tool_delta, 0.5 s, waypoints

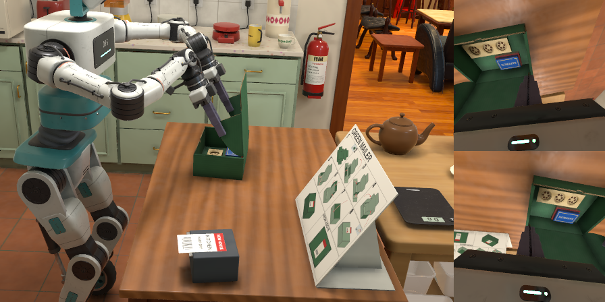R 14 650 1585, 48 87 -5, 10 0 99, 2. L 42 649 1814, 48 87 -6, 12 0 99, 2. Base. Camera 1614, 2 41 91, 100 -5 0

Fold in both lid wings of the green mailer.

R541503518502456505498 L540497518498455495498 B500500500
